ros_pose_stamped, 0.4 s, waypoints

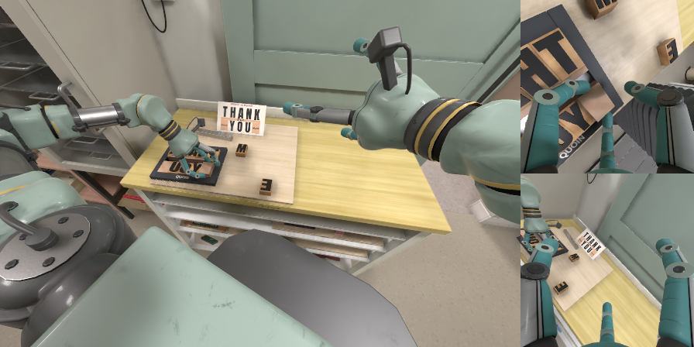R 413 81 379, 60 74 -29, 78 -63 0, 142, tips 0 -82 147, 71 41 147, -71 41 147. L 380 412 60, 19 -48 -86, 32 -80 52, 58, tips 0 37 147, 33 -18 146, -33 -18 147. Base. Camera 91 40 546, 55 32 -77, 50 -87 0
right_pose: {position: {x: 0.4133, y: 0.0811, z: 0.3791}, orientation: {x: -0.726, y: -0.345, z: -0.537, w: 0.255}}
right_gripper: {position: 0.1421}
right_thumb: {thumb_x: 0.0000, thumb_y: -0.0818, thumb_z: 0.1467}
right_index: {index_x: 0.0707, index_y: 0.0408, index_z: 0.1467}
right_middle: {middle_x: -0.0707, middle_y: 0.0408, middle_z: 0.1467}
left_pose: {position: {x: 0.3797, y: 0.4117, z: 0.0599}, orientation: {x: 0.946, y: 0.181, z: 0.051, w: 0.263}}
left_gripper: {position: 0.0579}
left_thumb: {thumb_x: 0.0000, thumb_y: 0.0365, thumb_z: 0.1468}
left_index: {index_x: 0.0325, index_y: -0.0179, index_z: 0.1463}
left_middle: {middle_x: -0.0325, middle_y: -0.0181, middle_z: 0.1466}
base: {forward: 0.0000, left: 0.0000, turn_left: 0.000}

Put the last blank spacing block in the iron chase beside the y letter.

right_pose: {position: {x: 0.4132, y: 0.0814, z: 0.3791}, orientation: {x: -0.726, y: -0.345, z: -0.537, w: 0.256}}
left_pose: {position: {x: 0.3782, y: 0.4114, z: 0.0559}, orientation: {x: 0.947, y: 0.181, z: 0.053, w: 0.259}}
left_gripper: {position: 0.0435}
left_thumb: {thumb_x: 0.0000, thumb_y: 0.0363, thumb_z: 0.1463}
left_index: {index_x: 0.0245, index_y: -0.0169, index_z: 0.1452}
left_middle: {middle_x: -0.0246, middle_y: -0.0180, middle_z: 0.1454}
base: {forward: -0.0001, left: 0.0008, turn_left: 0.000}
